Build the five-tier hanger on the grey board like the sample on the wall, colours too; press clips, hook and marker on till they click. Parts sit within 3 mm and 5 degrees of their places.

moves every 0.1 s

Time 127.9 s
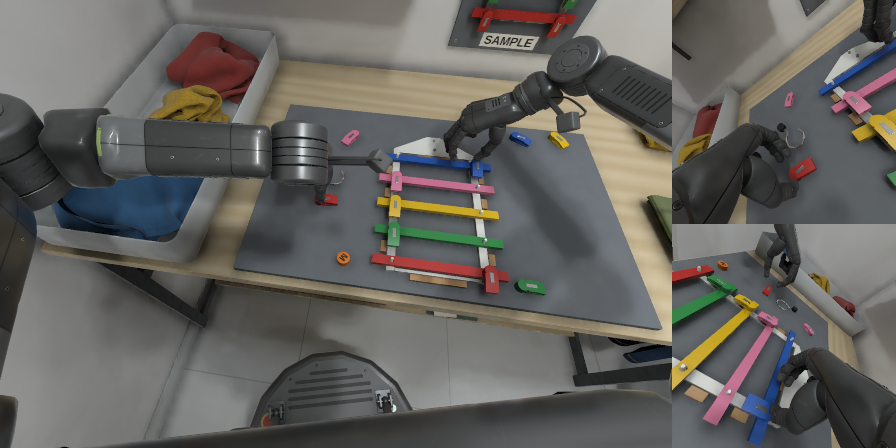C559 R570620362502600501402501519033t516523624i524570626m506571626r490540566l479539559e616561288 L493618337500600500497500400032t515476624i524430625m507430625r490460566l478461560e414560301 E495554

R493490501500502502500 L501518502
R482487505501504502500 L500517500t500497500i500502500m500503500
R464487511501508501500 L498514497t500495500i500504500m500506500
R448488518500512500500 L498508498500500499500
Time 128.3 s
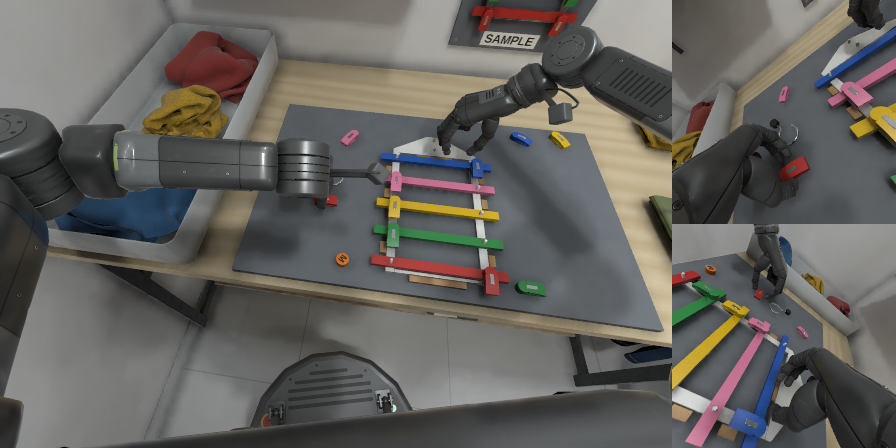C559 R562616363500600500403500524032t515523625i524570626m506571626r490540566l479539559e614559289 L493626337499600500498500400027t515474624i524431625m507432626r490460566l478461560e414564300 E495554

R437492523500516500500e473494527 L499504499t500495500i500504501m500506500
R432497526500517500500e466492530 Lt500496500i500504501m500506500
R430499527501518500500e460493531 Lt500495500i500505500m500506500
R430499527501518500500e454493531 Lt500494500i500507500m500506500
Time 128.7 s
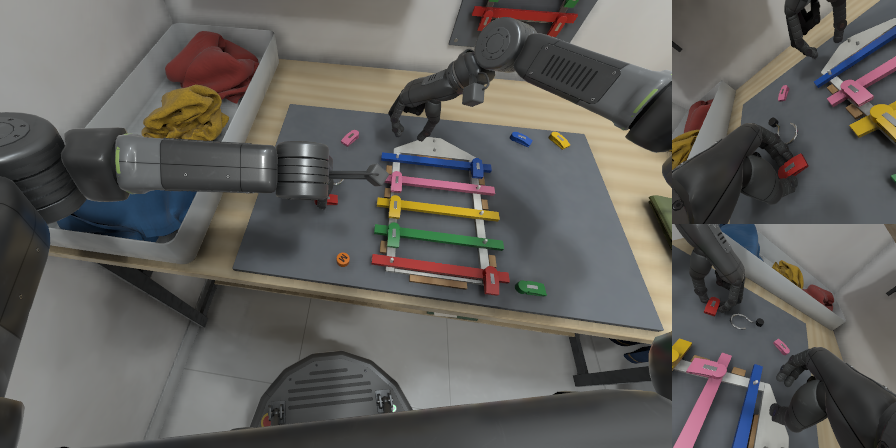C559 R537615373500600499411501546032t515524625i524570626m506571626r490540566l479539559e601557301 L493627337500600500498500400019t516471625i524436626m507438626r490460566l478461560e415564300 E495554

R433499525501517500500e451493529 Lt499500499i500507499m500500499
R441500522501515500500e452494524 L499500497t500494498i499502499m499503498
R456506516501511500500 L499496496t500487496i499504498m499506497r500500498l501499498
R472510510501507500500 L499489496500501500500t502481494i498507497m499509496r500500497
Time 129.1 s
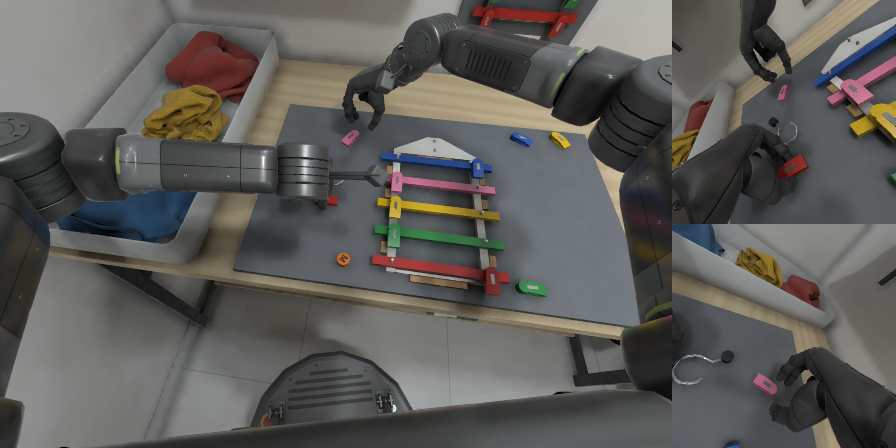C559 R513616382500600500422500563032t515524625i524570626m506571626r490540566l479539559e583555310 L493626337500600500498500400017t515471624i524438626m506439625r490460565l478461559e415564299 E495554

R488509504501504500500 L503479494500505500500t502480494i499509497m500510496l501499497
L507475490500511500500r500500497e497481501
L515477482500522500500r500500497l501500498e495482500
L521483475500533500500l500500498e492487498
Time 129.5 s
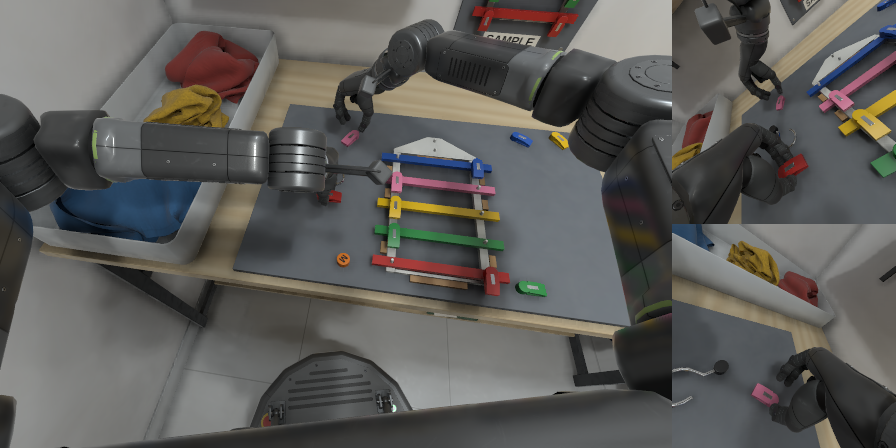C559 R510618384500600500424500566032t515524625i524570626m506571626r490540566l479539559e580556311 L496618333500600500482500402016t515470624i524438625m507439625r490460562l479460556e413558299 E495554

L526490469500540500500r500500497l500500498e494492498
R499499499 L528495466500544500500e497493499
L529499464500547500500r500499497l500499498e500494500
L529500464500547499500e506492502
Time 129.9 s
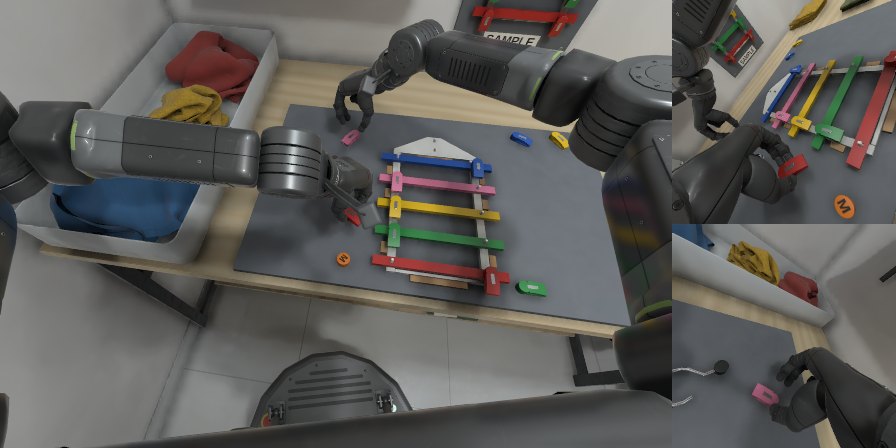C559 R510618384500600500424500566032t515524625i524570626m506571626r490540566l479539559e580556311 L506616322499600500436499423016t515470624i524438625m507439625r490460559l479460554e412555299 E495554

L530499464500547499500
L531499465499546499500r500499498l500499498
L528499468499543499500
L525499471500538499500
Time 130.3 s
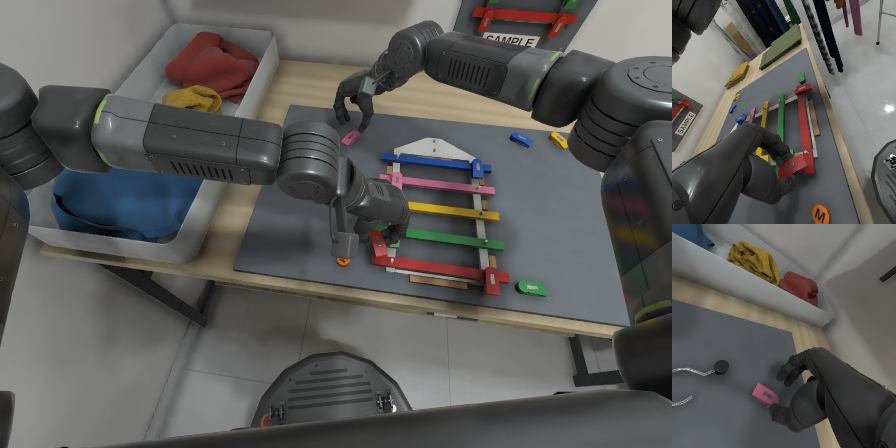C559 R510618384500600500424500565032t515524625i524570626m506571626r490540566l479539559e579556311 L519616306499600500401499485016t515470624i524439625m507439625r490458557l478459552e419552302 E495554

L519502477500529499500r500498499
L512505485500519500500
L504507493500509500500
L500507497
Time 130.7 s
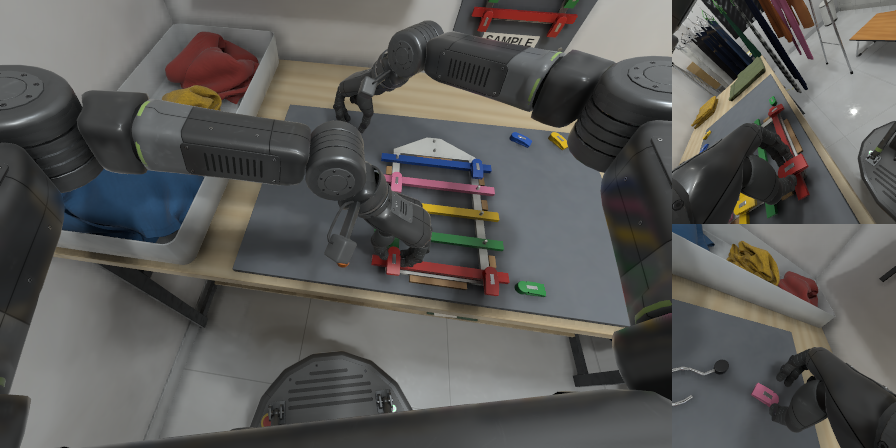C559 R510618384500600500424500565032t515524625i524570626m506571626r490540566l479539559e579556311 L525618300500600500401500515016t515470624i524438625m507439625r490457556l478458551e425555303 E495554

L499505498
hold
hold
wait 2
L499500499500501497500
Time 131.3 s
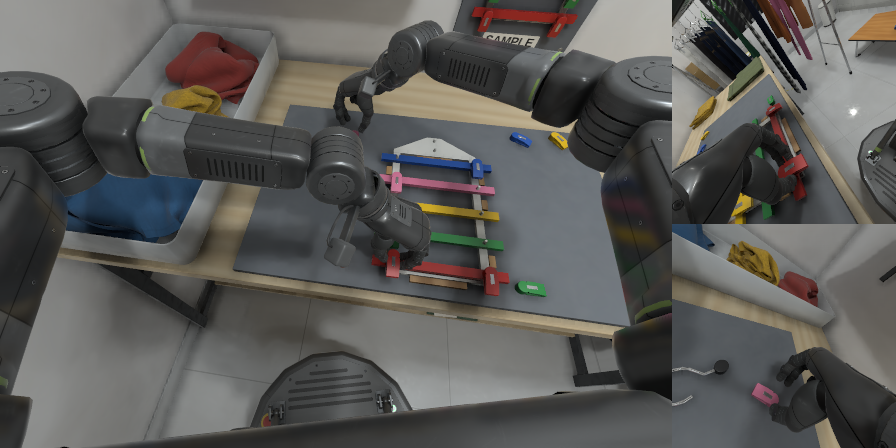C559 R510618384500600500424500565032t515524625i524570626m506571626r490540566l479539559e579556311 L525619300500600500401500515016t515470624i524438625m507439625r490457556l478458551e425556303 E495554

L498501499500502494500
L498502499500502495500
L499501499500502497500
L500503498t503482494i498509497
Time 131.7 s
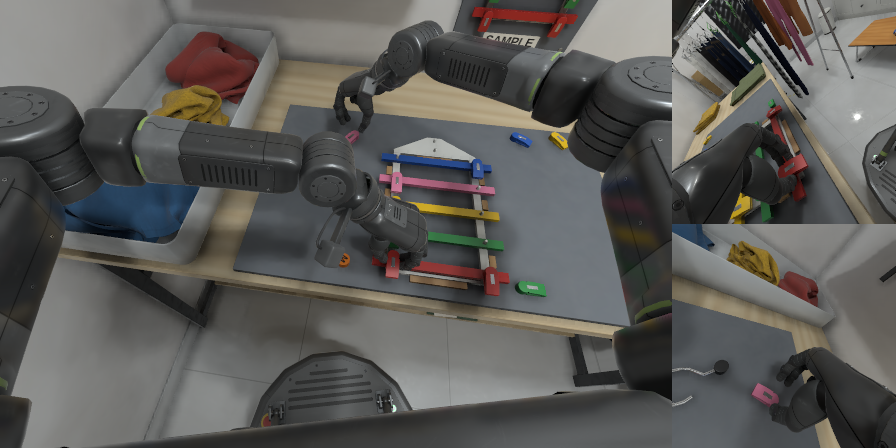C559 R510618384500600500424500565032t515524625i524570626m506571626r490540566l479539559e580556311 L525620300506600500402506517016t515470624i524438625m507439625r490457556l478458551e422559302 E495554

L499505498
L499505499500500499500
hold
L499501499
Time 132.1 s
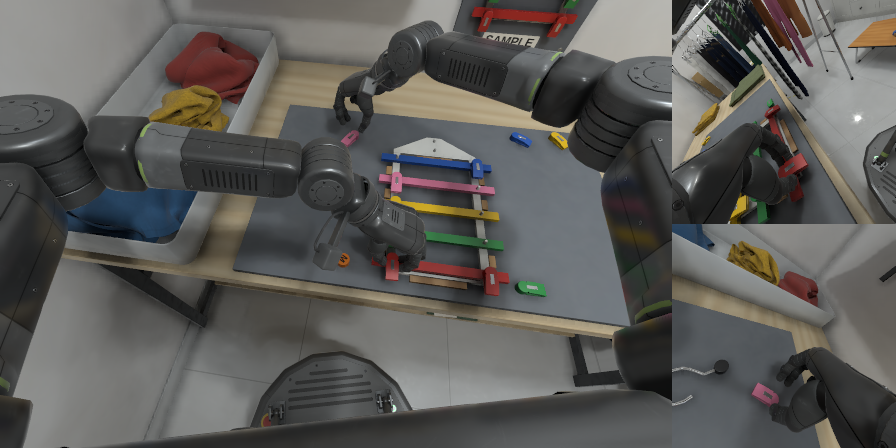C559 R510618384500600500424500565032t515524625i524570626m506571626r490540566l479539559e579556311 L525622300507600499402507518016t516470624i524438625m507439625r490457556l478458551e422561302 E495554

hold
hold
hold
L500498499t501491498i499505499m499505499
Lt500499500i500501500m500501500
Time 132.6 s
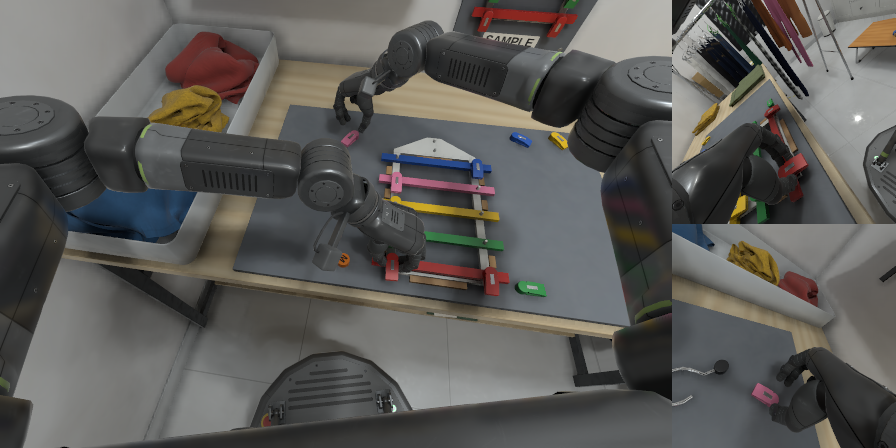C559 R510618384500600500424500565032t515524625i524570626m506571626r490540566l479539559e579556311 L525622300507600499402507518016t516470624i524438626m507439626r490457556l478458551e422561302 E495554

Lt500501500i500499500m500499500
Lt500501500i500498500m500498500
Lt500501499m500498499
Lt500502500i500497500m500497500
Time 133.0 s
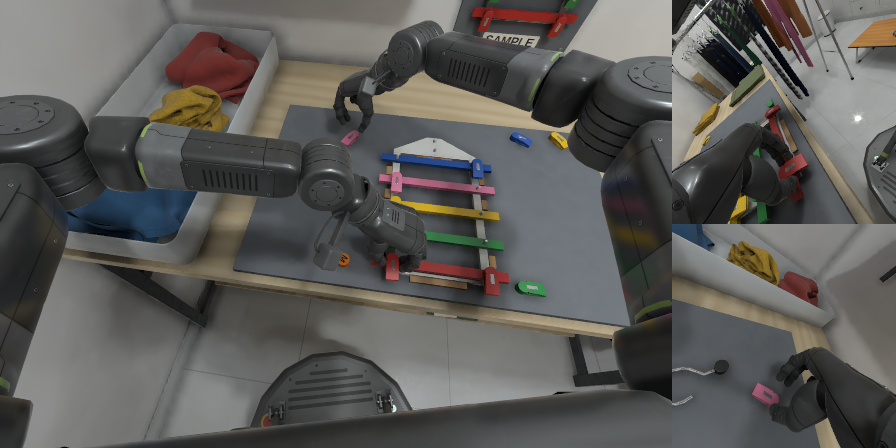C559 R510618384500600500424500565032t515524625i524570626m506571626r490540566l479539559e579556311 L525622300507600499402507518020t516472625i524436626m507437626r490457556l478458551e422561302 E495554

Lt500506500i500494500m500492500r500502504l501502502
Lt499505500m500493500r500501503l501502503
L499499499t499503500r500502507l501502506
Lr500500504
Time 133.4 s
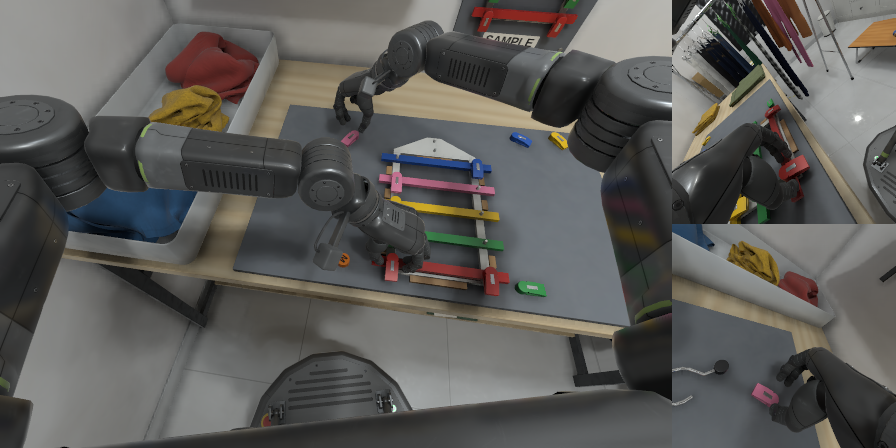C559 R510618384500600500424500565032t515524625i524570626m506571626r490540566l479539559e579556311 L525622300507600499402507518032t516477624i524430626m507430625r490458560l479461554e422561302 E495554

Lr500500504
L499497499r500500502l500500502
L499493499r500500502l500500502
L502489499500500501500
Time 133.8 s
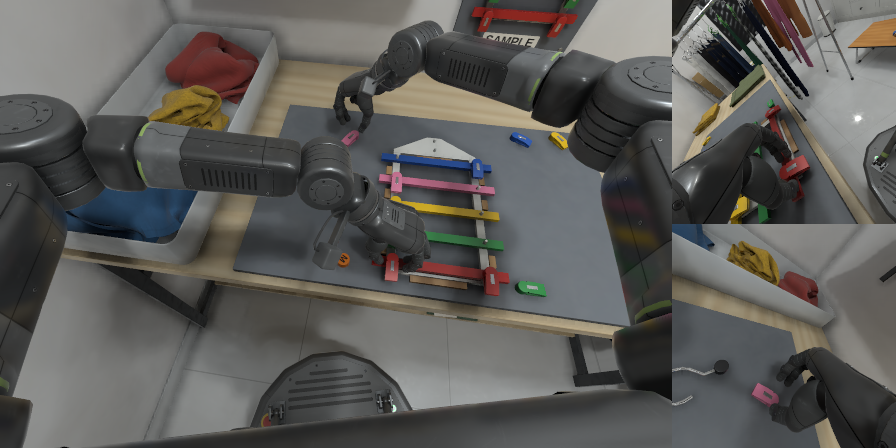C559 R510618384500600500424500565032t515524625i524570626m506571626r490540566l479539559e579556311 L525621300507600499402507518032t515477624i524430626m507430625r490459564l479461558e422561302 E495554

L506488499500500502500r500501502
L511490500500500503500e517488505
L516495501500500505500
L516500502500500505500
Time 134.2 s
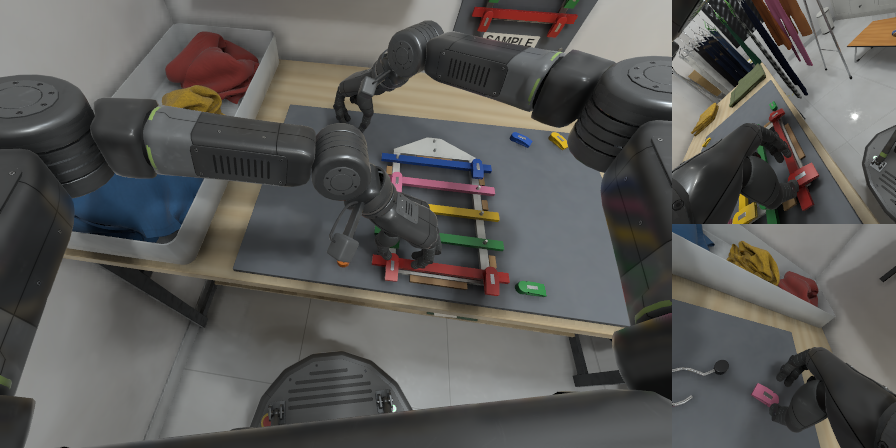C559 R510618384500600500424500565032t515524625i524570626m506571626r490540566l479539559e580556311 L529618300503600499402503518032t515477624i524430626m507430625r490460566l479461559e428557304 E495554

L510503500
L504506500501500501500
L500510499
L499511499
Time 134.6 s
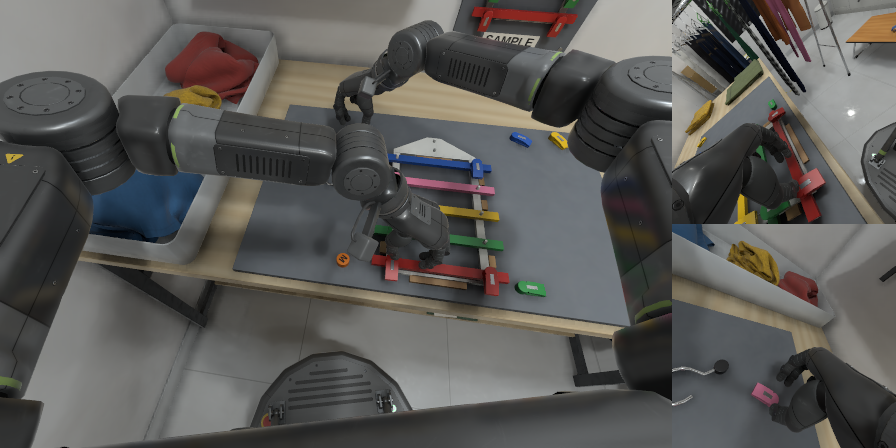C559 R510618384500600500424500565032t515524625i524570626m506571626r490540566l479539559e579556311 L532619301500600500402500518033t516477624i524430626m507430625r490460566l479461559e432557305 E495554

L498514498
L498515499
hold
Lt499499501
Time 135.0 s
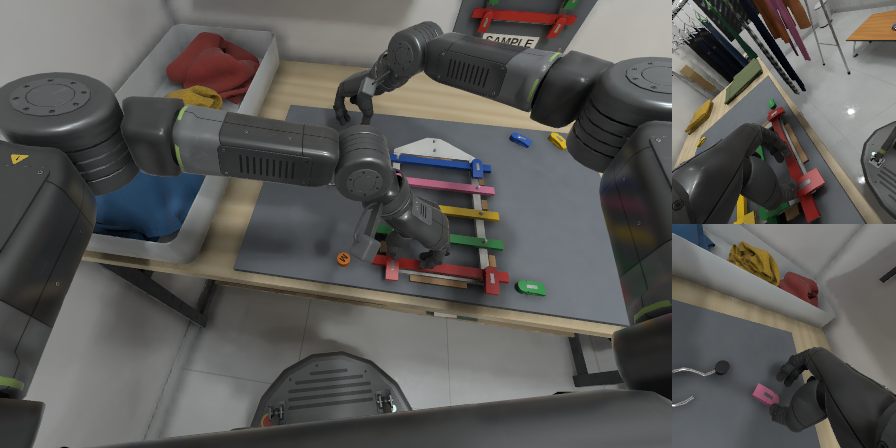C559 R510618384500600500424500565032t515524625i524570626m506571626r490540566l479539559e579556312 L532620301499600500402499518033t516478624i524430626m507430625r490460566l479461559e433557305 E495554

hold
hold
R501504500500501500500 L498504499t499498501
R502511501499502500500 L497494499
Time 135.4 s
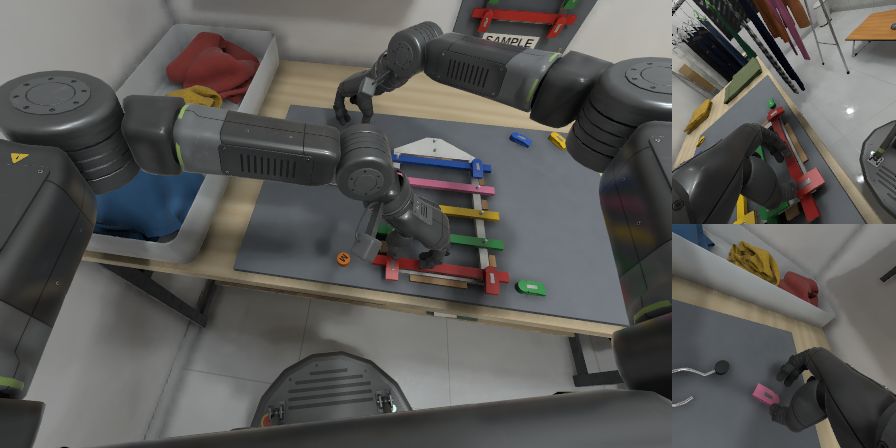C559 R510619384500600500425500566032t515524625i524570626m506571626r490540566l479539559e579557312 L532620301498600500402498518032t515476624i524430626m507430625r490460566l479461559e433557305 E495554

R502516500 L491489498t499499501
R500516499t500504500i499496500m500497500 L481485496500498498500t499500500e478490497
R499512498t500506500i499494500m500494500 L463485494500495499500t500501500e461486492
R499509498i500494500 L446485492500493499500e446486485
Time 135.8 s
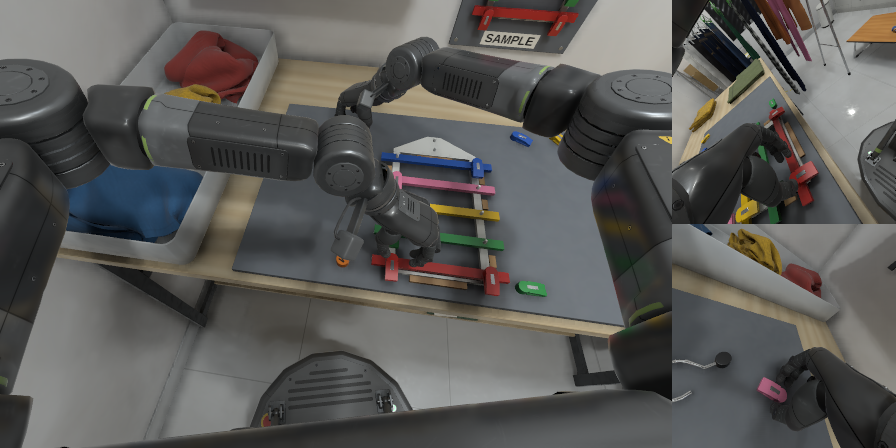C559 R510626384500600499426500567026t515526625i524567626m506568626r490540566l479539559e578560311 L524615299499600500401499515031t514476625i524430626m507430625r490460566l479461559e424553303 E495554

Rt500505500i500494500m500494500 L433487491500492499500e433489476
Rt500505500i500494500m500494500 L427491490500491500500e428492467
Ri500494500m500494500 L427493491500491500500e429494458
Rt501501499i500498499m500497499 L425492491500491501500e430495448
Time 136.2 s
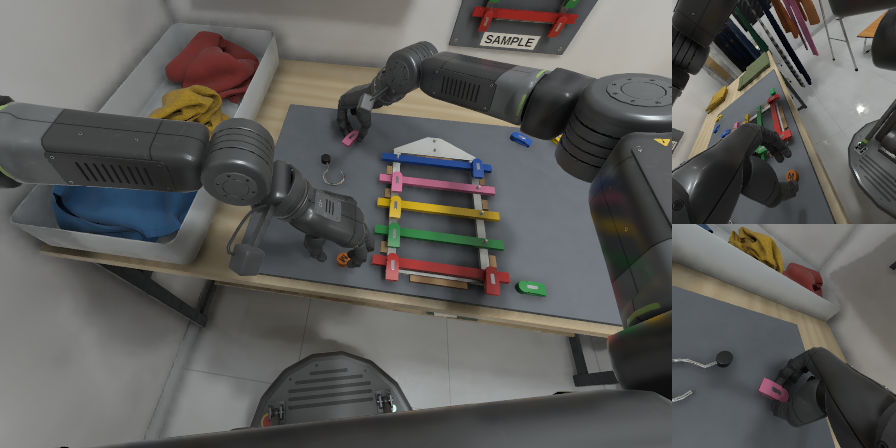C559 R510626384500600499426500567018t514529625i524562626m506562626r490540566l479539559e578560312 L496611297500600500400500502032t515477625i524430626m507430625r490460566l479461559e396549291 E495554

Rt501509497i499496498m500497498r500500499 L426492491499491501500e435498440
R500500498t502516495i499494497m499495497r500500497l500500498 L426493491499491501500e440501431
R499495498t502521494i499491498m499493497 L431493491500492501500e452501430
R500489497501500500500i499492498r500500497l501500497 L438494492500493501500e462501432
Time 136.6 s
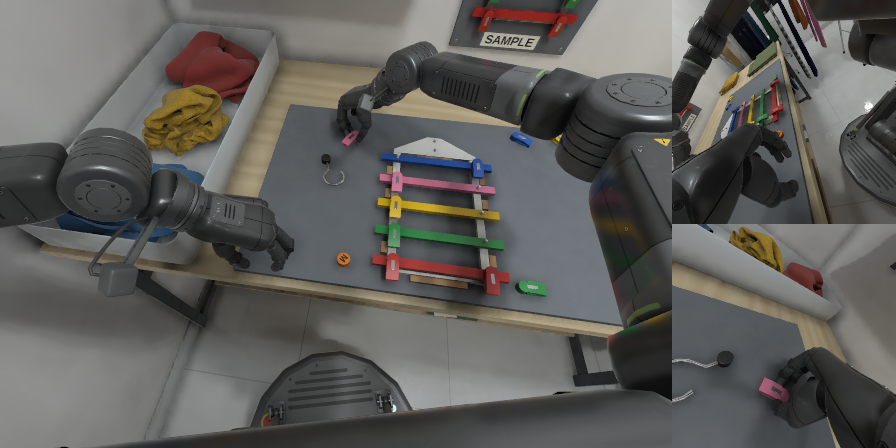C559 R510626384500600499426501567016t514531624i524561625m506561625r490540564l479540558e579560312 L467608293501600501401501490032t515477625i524430626m507430625r490460566l479461559e372549264 E495554

R506480494501498500500t502518495i498490497r500500497 L455496494499495501500
R516475490500496500500t502512497i498492498m500494498r500500497l501501498 L471497497499496500500
R530477480500492500500i498492497r500500497l500500498e534488487 L487498498
R544483472500489500500t502513496r500500497l500500498e546491479
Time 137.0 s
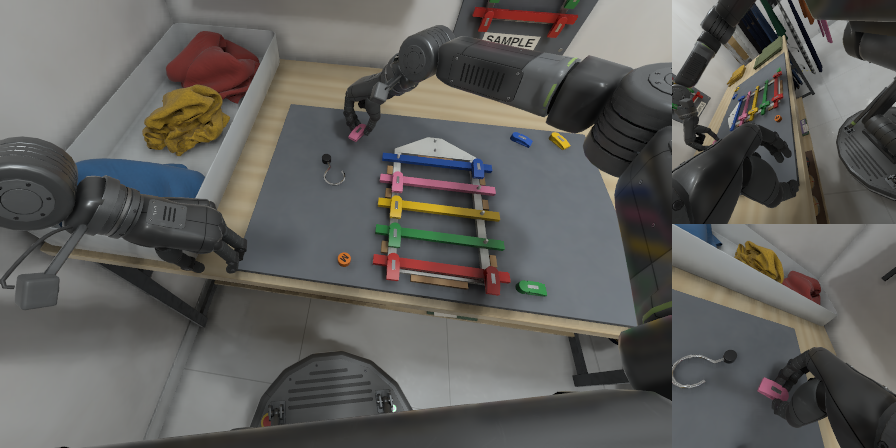C559 R516618380501600500422500562016t515531625i524562626m506561625r490540561l479540555e587556309 L454607292501600500401501484032t515477625i524430626m507430625r490460566l479461559e365550248 E495554

R554490464500487501500l500500498e554497471
R559496460499485501500t502516495i499492497m500494497r500501497l500501498e553503466
R561499458499484500500t502517495i499491497m500493497l500501498
R560499459499483500500t502518494i499490497m500492496
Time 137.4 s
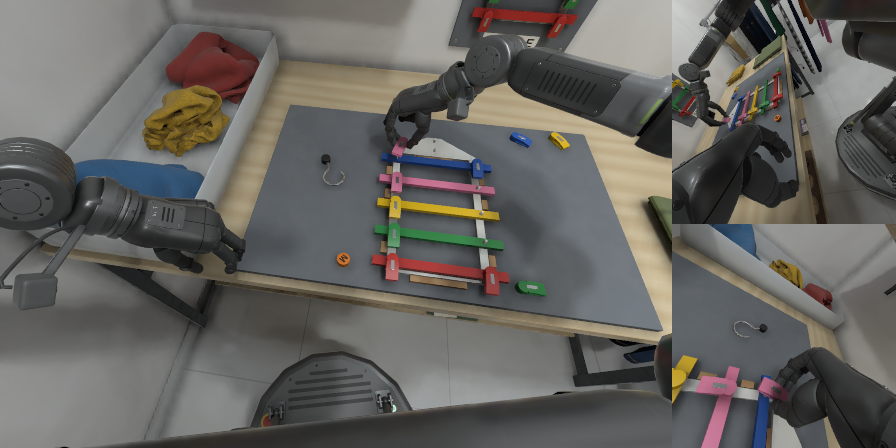C559 R535616367500600501412500548015t515531624i524561625m506561625r491541558l479540553e608556296 L453607292501600500401501484032t515477625i524430626m507430625r490460566l479461559e365550248 E495554

R561500459499483500500r499501499l500501499 L500499500
R560500459499484500500l500501499 L500499500
R556499462499485500500
R551500465499486500500r500502499
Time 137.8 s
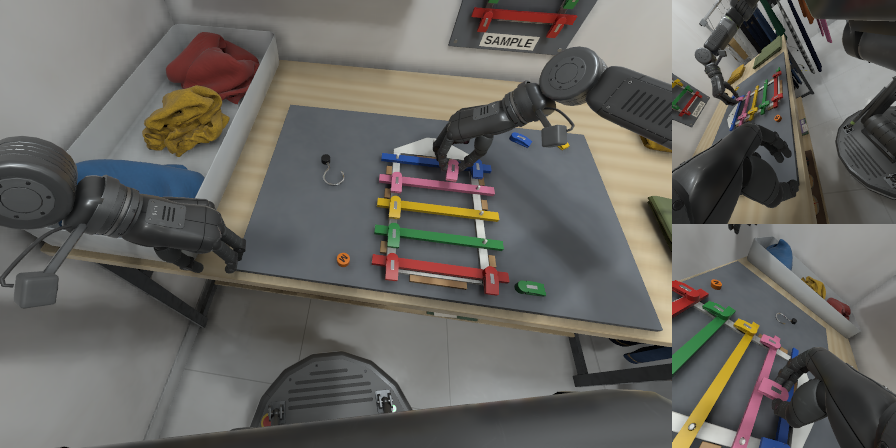C559 R562616349500600500403500525015t515531624i524561626m506561625r490542557l478542551e622558279 L453607292500600500401500484032t515477625i524430626m507430625r490460566l479461559e365550249 E495554

R537502474499490500500e515496476
R524505483499494500500
R510507492500497500500
R503508497t501512497i498492498m500495498
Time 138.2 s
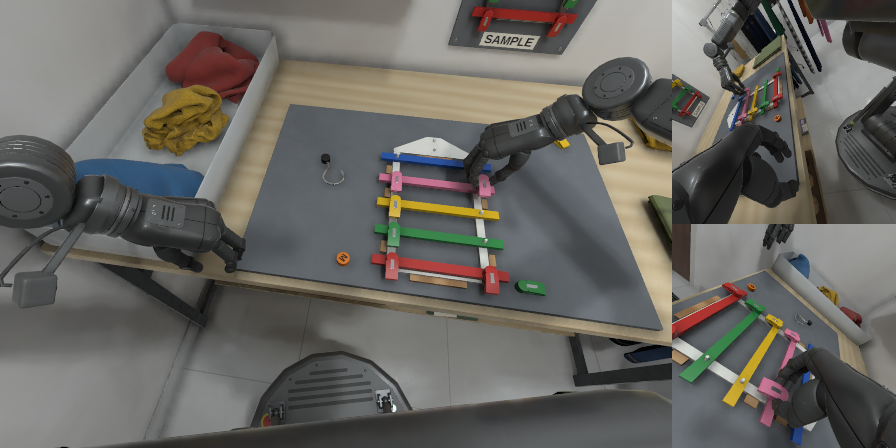C559 R573617342500600500401500515015t515531624i524561626m506561625r490543556l478542551e627557272 L453607292500600500401500484032t515477625i524430626m507430625r490460566l479461559e365550249 E495554

R500505500
hold
Ri499493497
hold
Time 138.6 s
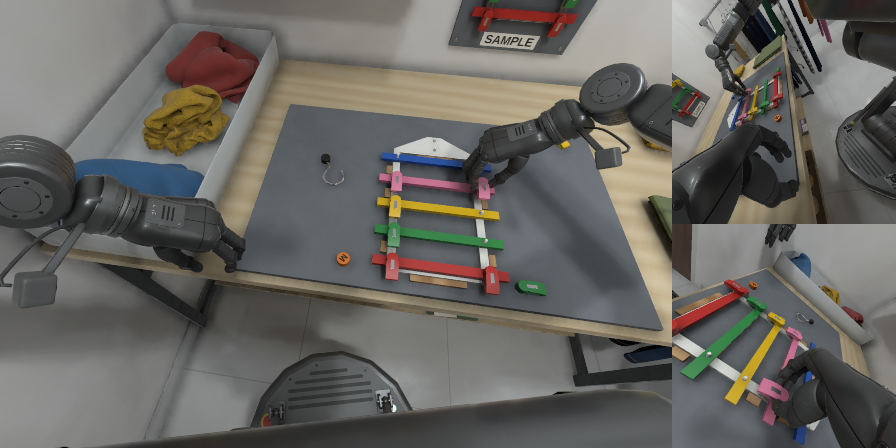C559 R573619342500600500401500515016t514530625i524561626m507561625r490543556l478542551e627557272 L453607292500600500401500484032t515477625i524430626m507430625r490460566l479461559e365550249 E495554

hold
R501501501498502502500
R502503503496503505500
R502505502497503504500
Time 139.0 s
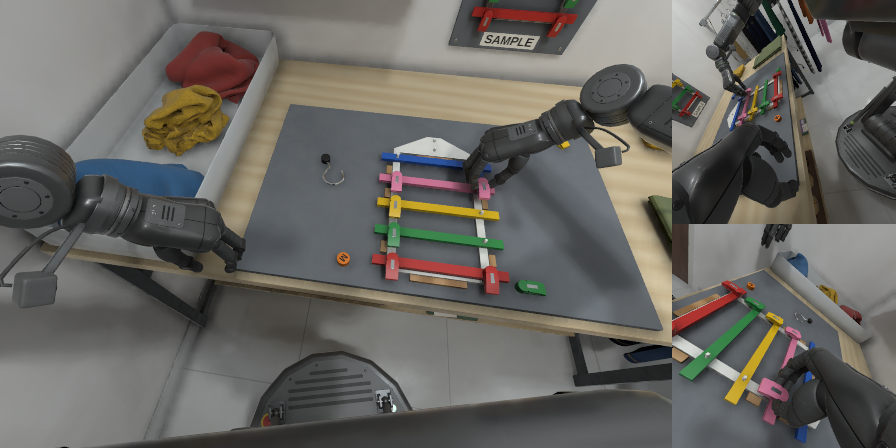C559 R574620342497600498402497517016t514530625i524561625m507561625r490543556l478542551e627558272 L453607292500600500401500484032t515477625i524430626m507430625r490460566l479461559e365550249 E495554

R500506501
R499505499
R499503499
hold
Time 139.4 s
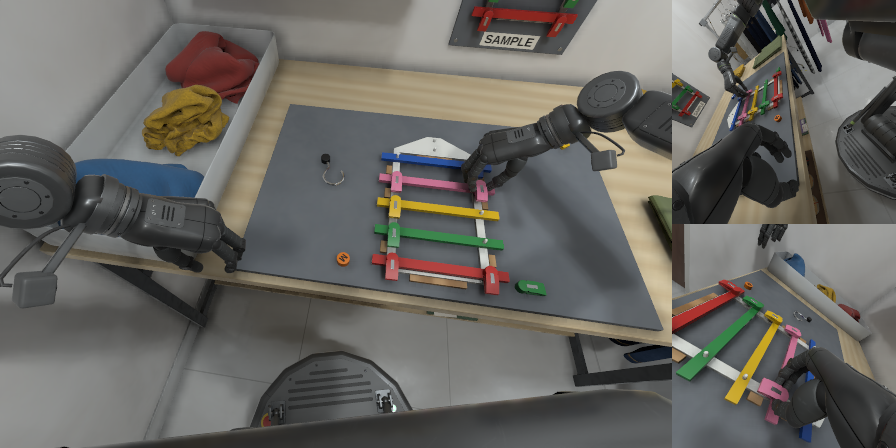C559 R574622342495600497402496519016t514530625i524561625m507561625r490543556l478542551e626558272 L453607292500600500401500484032t515477625i524430626m507430625r490460566l479461559e365550249 E495554

hold
hold
Rt501507498i499497499m500497499
R500498500t500499500i500499500m500499500
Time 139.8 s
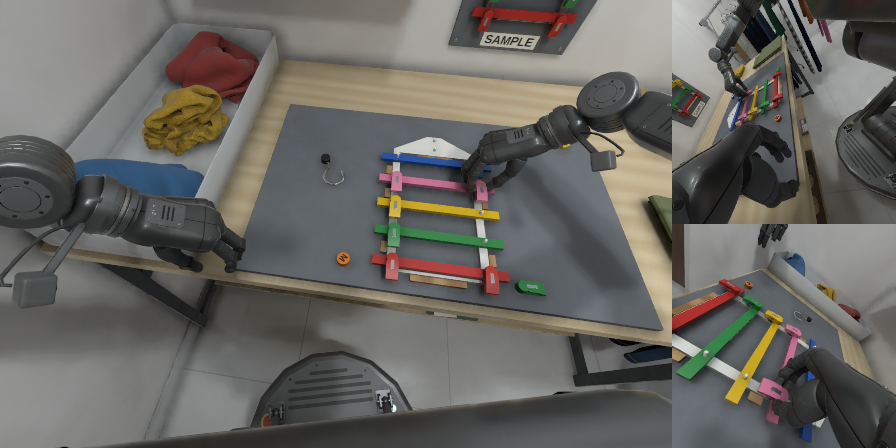C559 R574622342495600497402496519016t514530625i524561625m507561625r490543556l478542551e626559272 L453607292500600500401500484032t515477625i524430626m507430625r490460566l479461559e365550249 E495554

Ri500501500m500501500
Rt500499500i500502500m500502500
Rt500498500i500502500m500502500
Rt500497500i500503500m500503500
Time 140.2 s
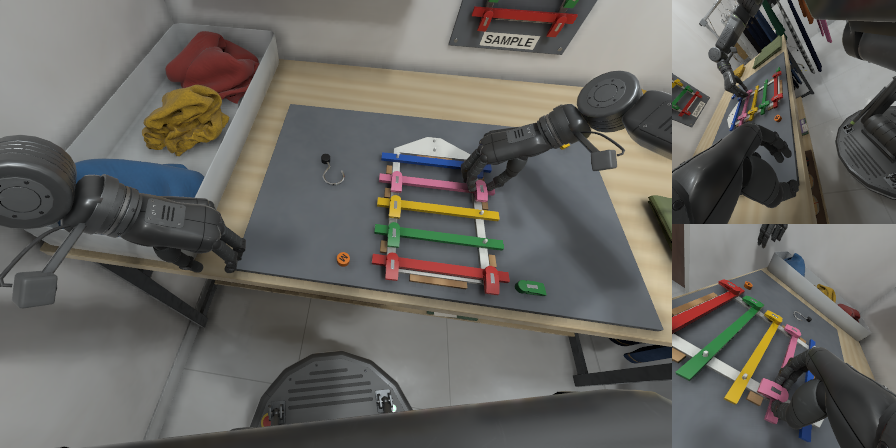C559 R574622342495600497402496519020t514528625i524563625m507564625r490543556l478542551e626558273 L453607292500600500401500484032t515477625i524430626m507430625r490460566l479461559e365550249 E495554

Rt501494500i500507500m500507500r500498504l500498502
Rr500499503l501497503
Rt501497500r500498507l501498505
Rm499501500
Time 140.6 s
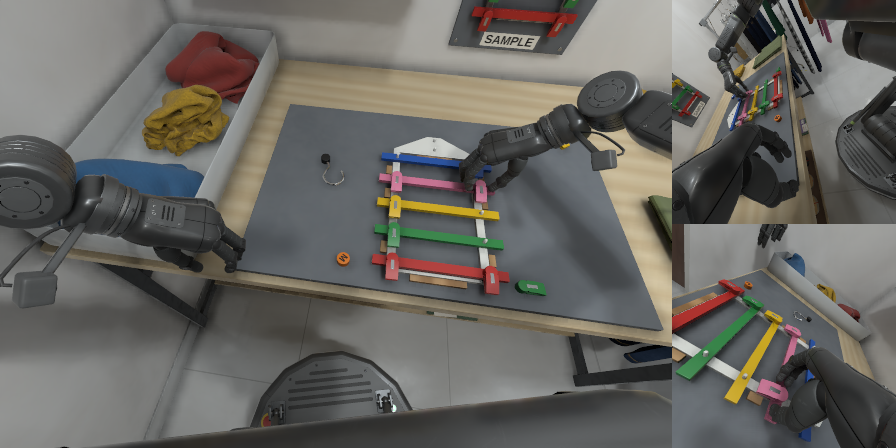C559 R574622342495600497402496519032t515523625i524570625m507570625r490541560l479539554e626558273 L453607292500600500401500484032t515477625i524430626m507430625r490460566l479461559e365550249 E495554

Rr500500504l500500502
R499499495501499499500r500500502l500500502
R497501487502498498500t500501500r500500502
R495501482502497497500l500500502
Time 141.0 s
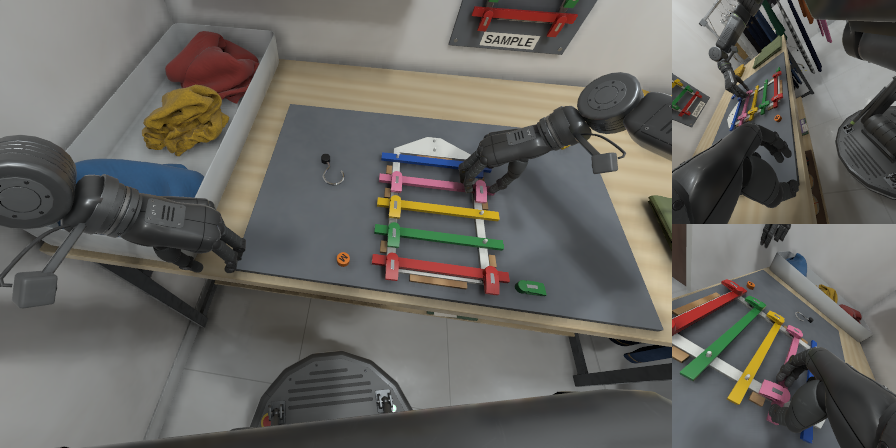C559 R574622341496600498402497518033t515523625i524570625m506570625r490541564l479539557e627558271 L453607292500600500401500484032t515477625i524430626m507430625r490460566l479461559e365550248 E495554

R496502482502497497500r500500502l500500502
R496500487502498498500r500499501
R497500494
R497499498
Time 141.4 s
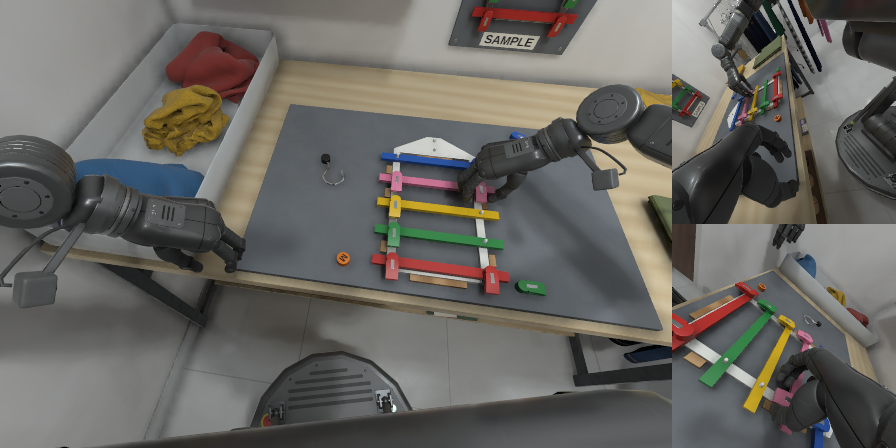C559 R572623336500600501401500515032t515523625i524570625m506570625r490540566l478539559e629558268 L453607292500600500401500484032t515477625i524430626m507430625r490460566l479461559e365550249 E495554

R498500500
R498500500
hold
R501499500
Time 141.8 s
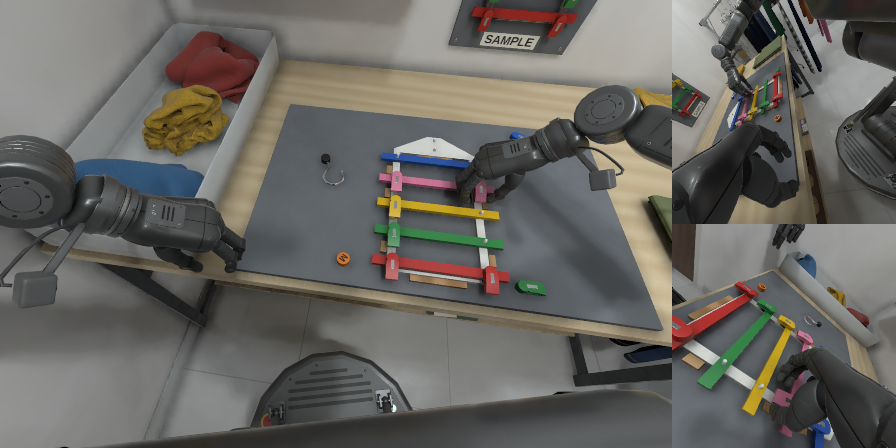C559 R571623336500600500401500515032t515523625i524570625m506570625r490540566l478539559e629558268 L453607292500600500401500484032t515477625i524430626m507430625r490460566l479461559e365550249 E495554

R503499499
R504499499
hold
hold
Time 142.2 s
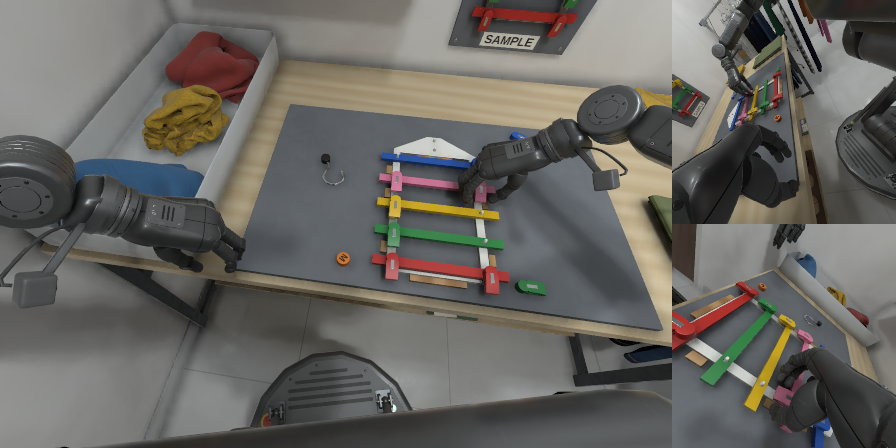C559 R573623335500600500401500515032t515523625i524570625m506570625r490540566l478539559e629558267 L453607292500600500401500484032t515477625i524430626m507430625r490460566l479461559e365550249 E495554

hold
R500493499
R499488500
R497485505
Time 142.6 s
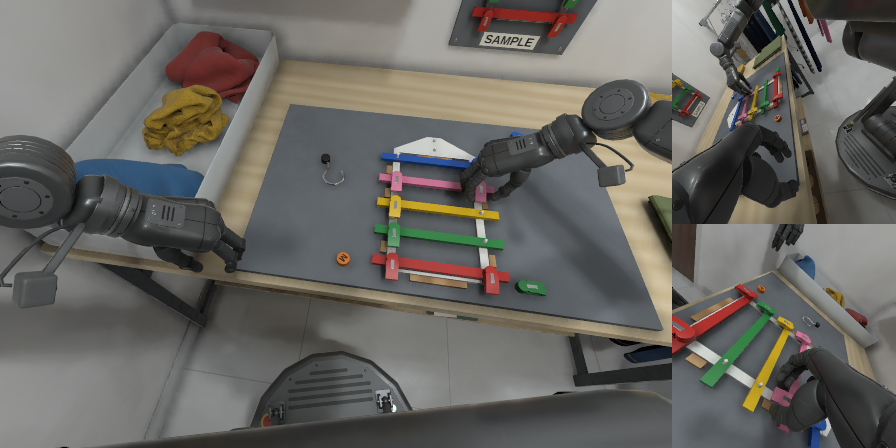C559 R573621335500600500401500515032t515523625i524570625m506570625r490540566l478539559e629557267 L453607292500600500401500484032t515477625i524430626m507430625r490460566l479461559e365550249 E495554

R493487511
R489492518
R486497522
R489502518500500499500
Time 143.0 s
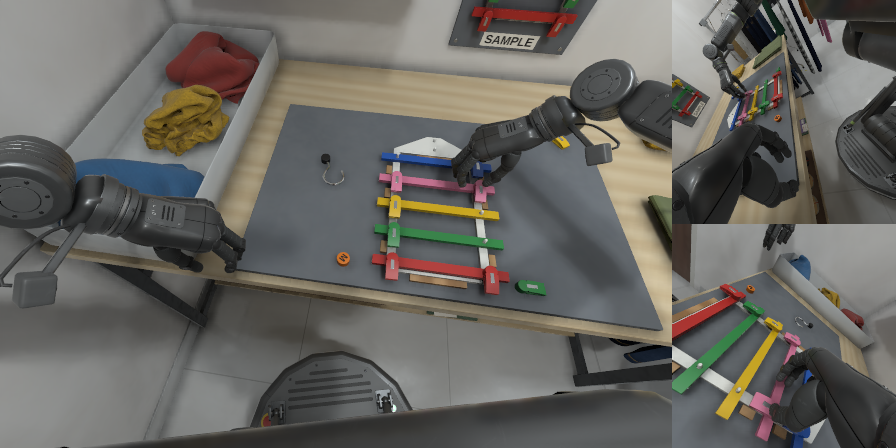C559 R568618343500600500401500515032t515523625i524570625m506570625r490540566l478539559e626558273 L453607292500600500401500484032t515477625i524430626m507430625r490460566l479461559e365550249 E495554

R494505509
R498509502e497499505
R499510500
R500513499
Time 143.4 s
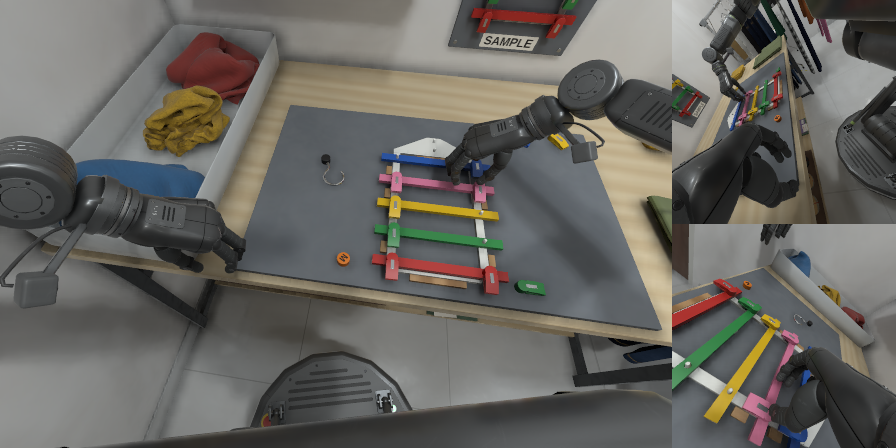C559 R567619345501600500401501515033t516523625i524570625m506570625r490540566l478539559e624558277 L453607292500600500401500484032t515477625i524430626m507430625r490460566l479461559e365550249 E495554

R500516499
R501516499t499501500
hold
hold
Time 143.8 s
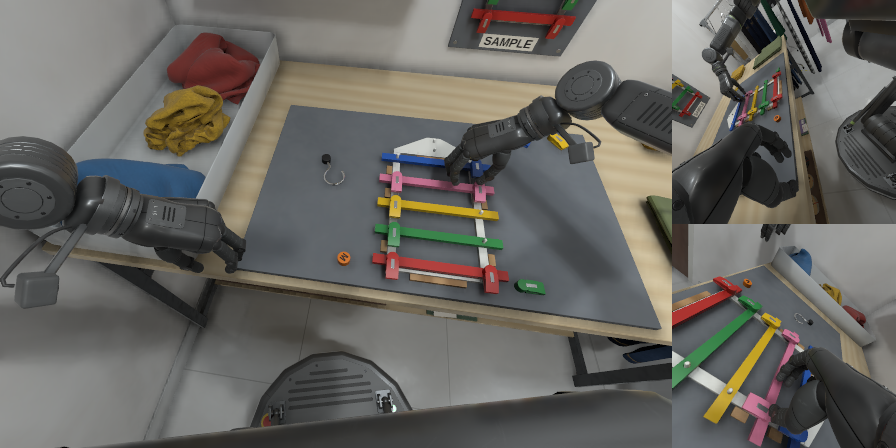C558 R568620346502600501401502515033t516522624i524570625m506570625r490540566l478539559e624558278 L454607292501600500401501484032t515477625i524430626m507430625r490460566l479461559e365550250 E495554

R501505499t498502500
R502495499499500502500
R506490502500505503500t499502500
R511487506501512502500
